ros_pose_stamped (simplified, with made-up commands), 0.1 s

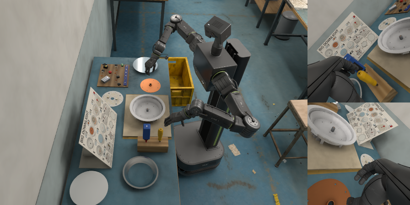R 395 -242 131, 0 0 -100, 88 48 0, 34, tips 13 16 104, 20 63 105, 5 63 105, -9 34 56, -18 33 50. L 419 332 238, 0 0 -100, -91 42 0, 81, tips 13 10 103, 18 -89 104, 3 -90 105, -11 -90 102, -24 -88 86. Base. Camera 847 1166 1410, -22 -64 -74, -96 28 5
right_pose: {position: {x: 0.3949, y: -0.2420, z: 0.1311}, orientation: {x: -0.510, y: -0.860, z: 0.000, w: 0.002}}
right_gripper: {position: 0.0344}
right_thumb: {thumb_x: 0.0127, thumb_y: 0.0158, thumb_z: 0.1042}
right_index: {index_x: 0.0198, index_y: 0.0630, index_z: 0.1054}
right_middle: {middle_x: 0.0051, middle_y: 0.0625, middle_z: 0.1051}
right_ring: {ring_x: -0.0085, ring_y: 0.0340, ring_z: 0.0560}
right_little: {little_x: -0.0176, little_y: 0.0331, little_z: 0.0505}
left_pose: {position: {x: 0.4193, y: 0.3324, z: 0.2377}, orientation: {x: -0.537, y: 0.844, z: -0.001, w: 0.000}}
left_gripper: {position: 0.0806}
left_thumb: {thumb_x: 0.0126, thumb_y: 0.0104, thumb_z: 0.1033}
left_index: {index_x: 0.0177, index_y: -0.0891, index_z: 0.1042}
left_middle: {middle_x: 0.0033, middle_y: -0.0896, middle_z: 0.1052}
left_ring: {ring_x: -0.0105, ring_y: -0.0901, ring_z: 0.1021}
left_little: {little_x: -0.0237, little_y: -0.0879, little_z: 0.0857}
base: {forward: 0.0000, left: 0.0000, turn_left: 0.000}

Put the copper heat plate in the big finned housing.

right_pose: {position: {x: 0.3903, y: -0.2483, z: 0.0686}, orientation: {x: -0.480, y: -0.877, z: 0.001, w: 0.003}}
right_thumb: {thumb_x: 0.0128, thumb_y: 0.0153, thumb_z: 0.1046}
right_index: {index_x: 0.0197, index_y: 0.0627, index_z: 0.1046}
right_middle: {middle_x: 0.0051, middle_y: 0.0631, middle_z: 0.1048}
right_little: {little_x: -0.0173, little_y: 0.0331, little_z: 0.0505}
left_pose: {position: {x: 0.4195, y: 0.3321, z: 0.2371}, orientation: {x: -0.537, y: 0.844, z: -0.001, w: 0.000}}
base: {forward: -0.0001, left: 0.0000, turn_left: 0.000}
